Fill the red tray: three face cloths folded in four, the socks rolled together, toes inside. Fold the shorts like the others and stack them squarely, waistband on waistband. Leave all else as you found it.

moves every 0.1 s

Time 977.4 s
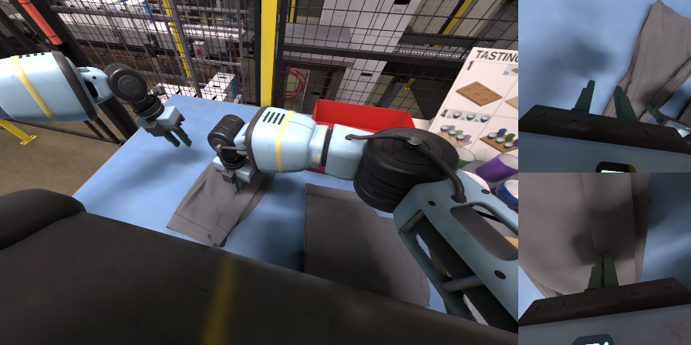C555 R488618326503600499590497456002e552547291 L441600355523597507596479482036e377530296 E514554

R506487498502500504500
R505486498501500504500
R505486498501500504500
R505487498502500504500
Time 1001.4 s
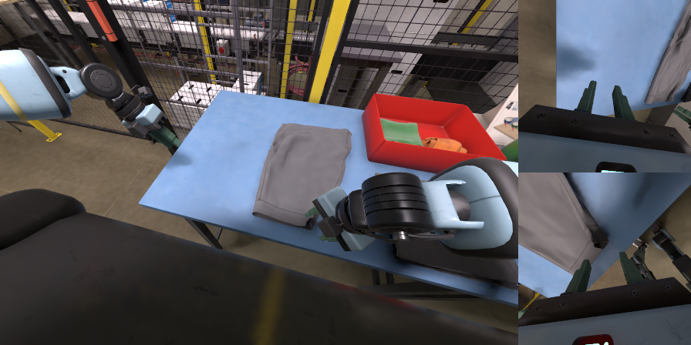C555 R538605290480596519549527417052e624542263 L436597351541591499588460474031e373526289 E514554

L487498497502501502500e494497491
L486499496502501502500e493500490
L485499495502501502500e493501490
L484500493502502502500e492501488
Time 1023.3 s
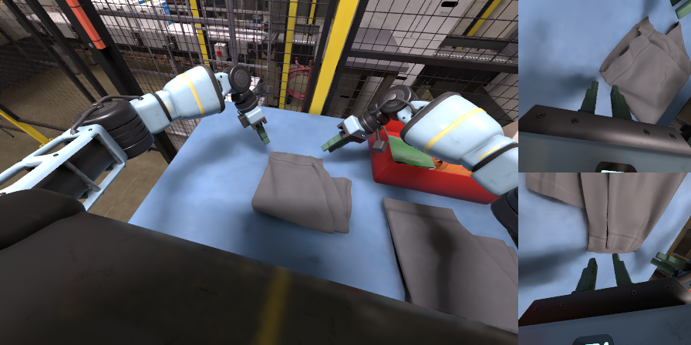C555 R561605356446584508419451467029e606552277 L507606367540590484530470410024e433555321 E514554

R512481498506499493500 L487483500508502501500
R510485498505499495500 L490487501507501501500
L495494500
R501499500501500499500
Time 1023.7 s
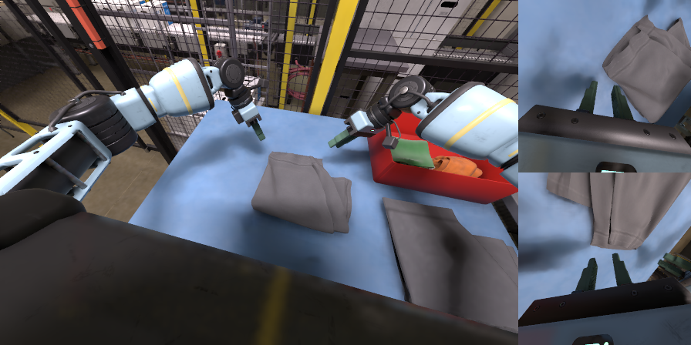C555 R564600355451586512417458463029e611546274 L504602367540591490530477407027e425553321 E514554

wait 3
R500500500
hold
hold
R500500488503495496503 L500499489503503502503
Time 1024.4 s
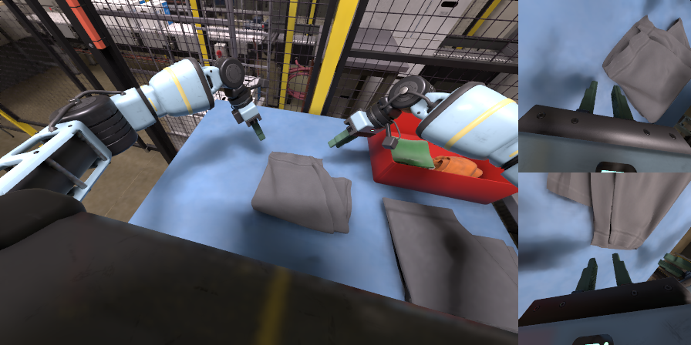C555 R564600354452587513417460462029e612546274 L504602366539592490529478407027e425553320 E514554

R499499476506491492504 L499497478506506503507
R500498471507490491500 L499496474508507503500
R500499471506489491503 L499496474508507503504
R499500471506489491500 L499497475507507503500e488492499
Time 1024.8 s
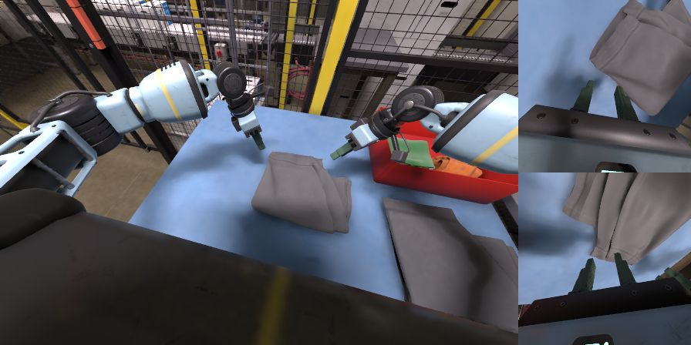C555 R564600342462591515420476446036e620543267 L503600355534594498520490402038e418552319 E514554

R499499472506489490500 L499497475507507504504e490492499
R499498472506489490500 L499496474507507504500
R499498472507490491505 L499496474507507503504
R500500471507489491500e512490485 L499497475506508503500
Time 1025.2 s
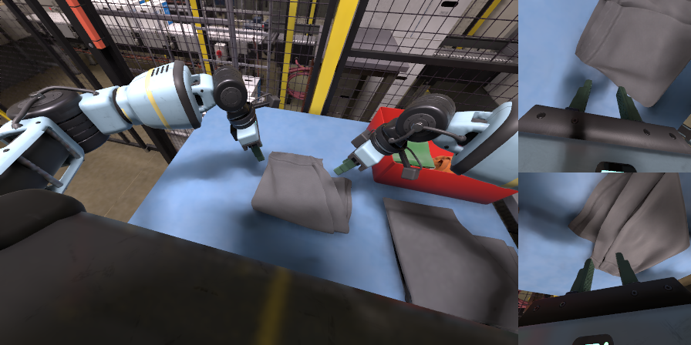C555 R563599329473594520427494432041e626539260 L503598344529596505509502400046e414549319 E514554

R499500472505489491500 L500498475506507504504
R498502472503489491500 L499500473505507505500
R497505471500488492504 L499502472504507506504
R496505472499488492500 L500503472503507506500
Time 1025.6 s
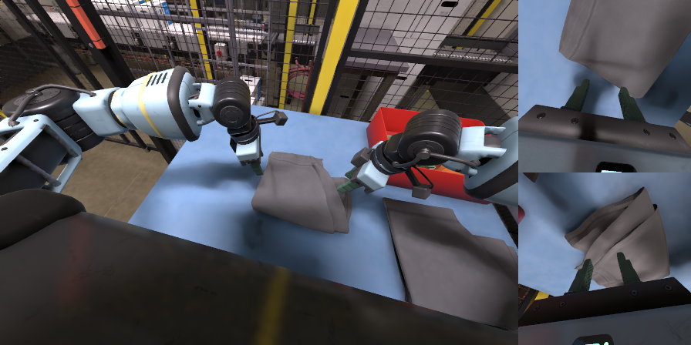C555 R562600317482597519441505420045e629537256 L503598332522597509498510401054e414548319 E514554

R496505472499488492503 L500504472503507506504
R496505471499488492500 L500504471503506506500e509495503
R496505471499488492500 L499504471503506506504
R496506471499488491500 L499504472503507506500
